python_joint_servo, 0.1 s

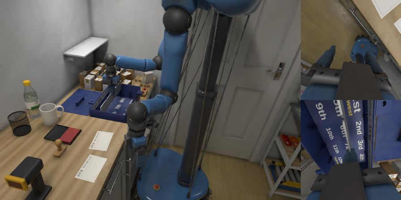R joints -33 15 90 0 -105 -57, 453 22 945, -1 -1 -100, 100 0 -1, 3. L joints 75 -6 119 0 -113 -40, 160 510 968, 0 0 -100, 56 -83 0, 94. Torso joints 802. Base. Camera 10 1117 1639, 14 -83 -53, -98 -21 6
right.servo_j([-0.567, 0.255, 1.569, -0.001, -1.834, -1.002])
right.gripper.move(0.003)
left.servo_j([1.304, -0.106, 2.079, -0.002, -1.975, -0.705])
left.gripper.move(0.094)
torso.move(0.802)
base.move(0.000, 0.000, 0.000)

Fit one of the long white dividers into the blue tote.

right.servo_j([-0.567, 0.250, 1.540, 0.000, -1.798, -1.003])
right.gripper.move(0.000)
